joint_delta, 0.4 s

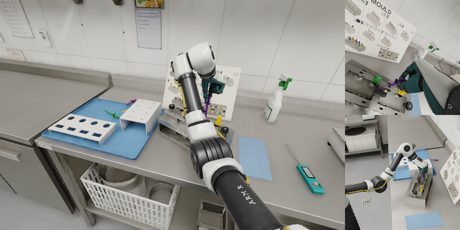R joints 68 18 65 -24 -107 44, 583 -481 1120, 1 -2 -100, 32 -95 2, 0, tips 16 38 125, 17 57 126, 6 44 65, -10 42 57, -22 41 52. Torso joints 326. Base. Head -28 31. Camera 97 -46 1447, 73 -40 -55, -47 -88 2

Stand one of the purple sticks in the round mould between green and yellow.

R495500498502502504501t501509497i501490497m500500499r500500500l501500500 B500500500
